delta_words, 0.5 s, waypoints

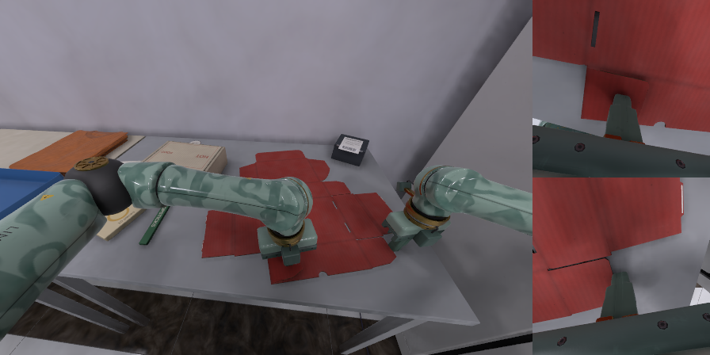R 333 431 238, 2 100 1, 99 -2 14, 0. L 52 422 197, 12 99 2, 98 -12 13, 0. Base. Head 0 40. Camera 444, 0 64 76, 100 0 0

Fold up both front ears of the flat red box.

R left 9 up 11 near 1 tipnear 1 tipleft 3 L down 7 tipaway 0 B500500500
